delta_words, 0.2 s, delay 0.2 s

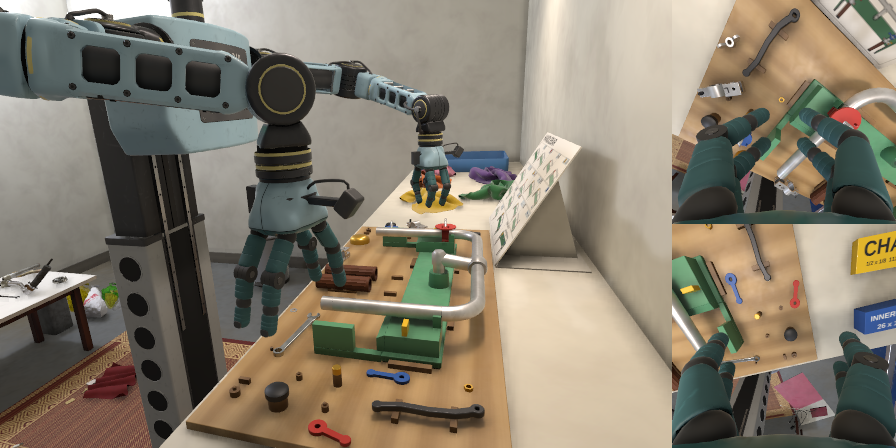R -59 199 438, -1 100 0, -54 0 -84, 112, tips 19 -66 131, 19 66 131, -19 66 131, -19 -66 131. L 225 232 1032, 0 100 0, 30 0 -95, 30, tips 19 23 131, 19 -23 131, -19 -23 131, -19 23 131. Base. Camera 364, -2 26 96, 100 6 0

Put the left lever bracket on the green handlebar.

R right 0t500500500i500500500m500500500r500500500 L left 12 down 6 away 70 cw 42 open 1t500500500i500499500m500499500r500501500 B500500500
